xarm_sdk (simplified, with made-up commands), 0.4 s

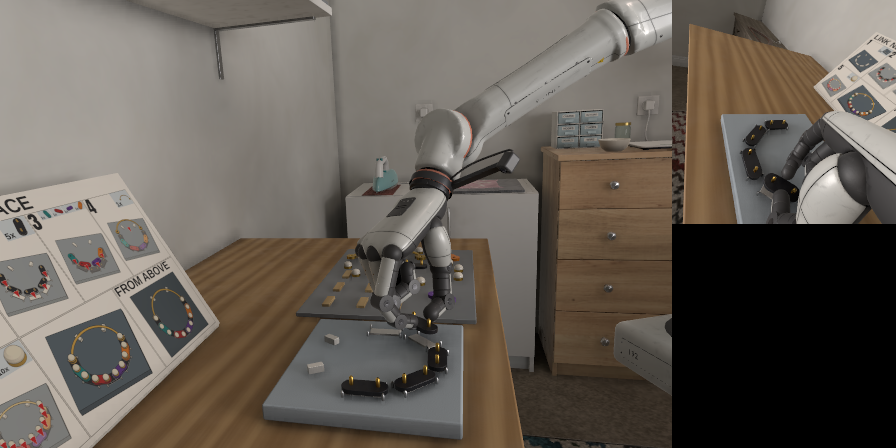R 602 29 45, -6 21 -98, 91 41 3, 7, tips 25 46 155, 25 85 157, 9 64 89, -14 60 80, -31 59 72. Base. Camera 812 626 334, -17 -96 -22, -98 18 -6
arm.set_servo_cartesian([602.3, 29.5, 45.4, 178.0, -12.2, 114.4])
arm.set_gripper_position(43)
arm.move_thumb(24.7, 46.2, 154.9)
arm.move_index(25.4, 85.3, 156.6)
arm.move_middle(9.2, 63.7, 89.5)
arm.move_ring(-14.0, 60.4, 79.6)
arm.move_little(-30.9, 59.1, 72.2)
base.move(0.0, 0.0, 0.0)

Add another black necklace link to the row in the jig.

arm.set_servo_cartesian([601.0, 29.5, 40.1, 177.6, -12.7, 114.3])
arm.set_gripper_position(0)
arm.move_thumb(25.5, 53.9, 151.8)
arm.move_index(26.5, 78.1, 153.5)
arm.move_middle(9.2, 63.7, 89.4)
arm.move_ring(-14.2, 60.7, 79.1)
arm.move_little(-30.3, 59.1, 72.2)
base.move(0.0, -0.2, 0.0)
